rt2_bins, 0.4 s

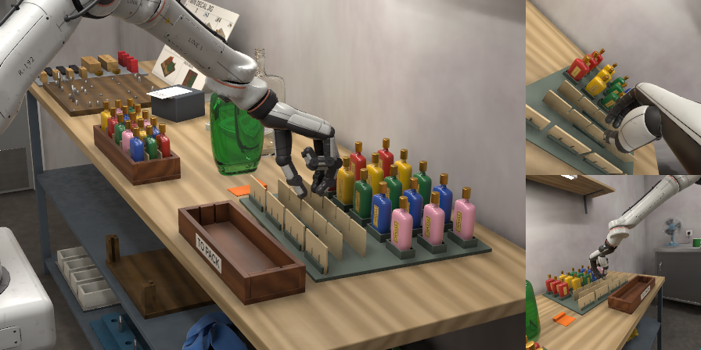R 789 253 103, 8 -19 -98, 99 -8 10, 13, tips 21 49 176, 34 84 178, 9 84 178, -14 57 94, -30 55 84. Base. Camera -34 -1171 742, 42 84 -35, 89 -45 0

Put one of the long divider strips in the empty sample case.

0 129 130 101 128 128 128 251 128 131 128 129 123 128 128 123 128 128 128 128 128 128 128 128 128 128
